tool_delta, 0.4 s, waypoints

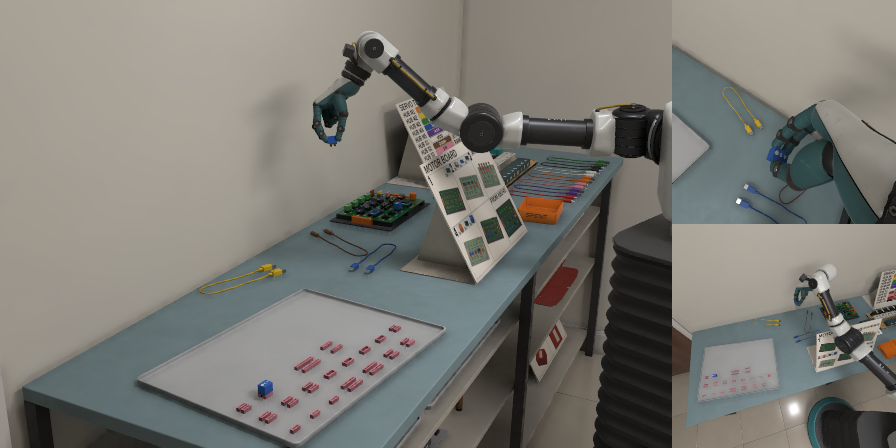R -10 402 1853, 7 93 -36, -93 19 31, 12, tips 15 33 124, 24 59 126, 7 60 126, -10 43 56, -22 41 51. Base. Camera 722, 0 31 95, 100 0 0

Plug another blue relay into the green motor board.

R502500501500500500488t501511497i499494498m499494498r500500500l500500500 B448467506
